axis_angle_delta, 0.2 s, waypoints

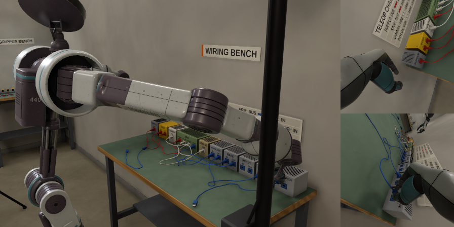R 736 -564 90, 56 -1 -83, 5 100 2, 3, tips 22 41 153, 24 72 155, 9 56 78. L 757 581 203, 21 32 -92, -83 56 0, 14, tips 21 -34 153, 23 -83 155, 9 -54 93. Base. Camera -370 -1276 739, 58 77 -27, 80 -60 -2

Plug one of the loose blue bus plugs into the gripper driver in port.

right position: 0.3 0.3 -2.0; rotation: -0.16 -0.68 -0.71 0.3; gripper: 0.0; thumb: 0.3 1.6 -0.5; index: 0.3 -1.6 -0.6; middle: 0.0 0.0 0.0
left position: 0.0 0.0 0.0; gripper: 1.5; thumb: 0.0 0.1 0.0; middle: 0.0 0.0 0.0
base: 0.0 0.0 0.0
